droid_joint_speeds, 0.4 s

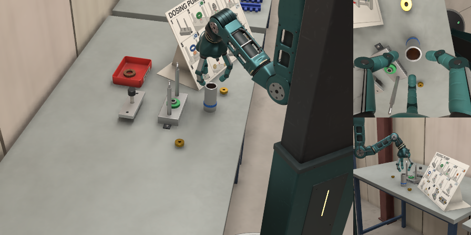R joints -17 -9 128 -14 -82 -160, 366 61 136, 0 0 -100, -100 9 0, 60, tips 0 -38 153, 33 19 152, -33 19 153. Torso joints 828. Base. Camera -857 786 1075, 71 -35 -62, -44 -90 1

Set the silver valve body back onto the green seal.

[0.05, -0.04, -0.03, 0.03, 0.08, -0.03, 0.59, 0.000, 0.000, 0.000, 0.000, 0.000, 0.000, 0.000, 0.000, 0.000, 0.000, 0.000, 0.000, 0.000]
